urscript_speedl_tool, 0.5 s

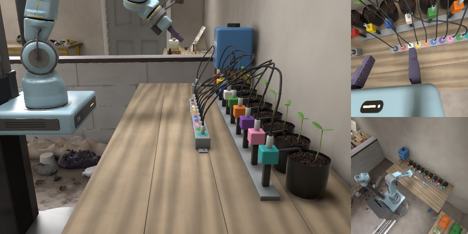R 14 76 1079, 73 69 0, 0 0 -100, 72. Base. Camera 359, 0 31 95, 100 1 0

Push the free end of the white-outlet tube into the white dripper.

speedl(in_tool([0.000, 0.000, -0.017, 0.00, -0.03, 0.00]), a=5)
rq_move(0)
set_base([0.000, 0.000, 0.000])
